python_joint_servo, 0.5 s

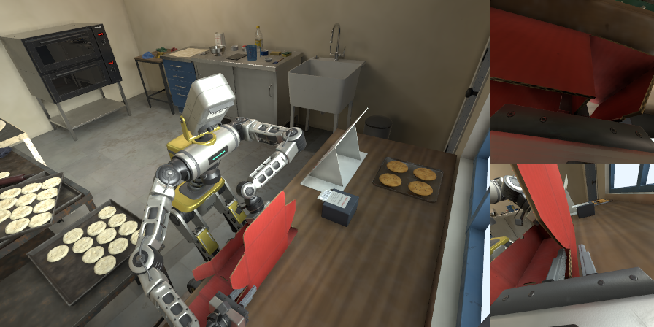R joints 51 56 -56 53 -26 96 -104, 472 -306 68, -1 99 -13, 100 1 0, 25. L joints 97 0 -107 106 -117 82 -69, 400 -63 31, 50 1 -87, 0 100 1, 3. Torso joints 315. Base. Camera 798 -638 865, -53 62 -57, 79 60 -9
right.servo_j([0.890, 0.970, -0.982, 0.924, -0.449, 1.675, -1.807])
right.gripper.move(0.025)
left.servo_j([1.694, 0.009, -1.863, 1.858, -2.041, 1.431, -1.201])
left.gripper.move(0.003)
torso.move(0.315)
base.move(0.000, 0.000, 0.000)

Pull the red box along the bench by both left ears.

right.servo_j([0.894, 0.950, -0.979, 0.996, -0.458, 1.595, -1.766])
left.servo_j([1.727, 0.218, -1.908, 2.022, -2.071, 1.398, -1.235])
left.gripper.move(0.000)
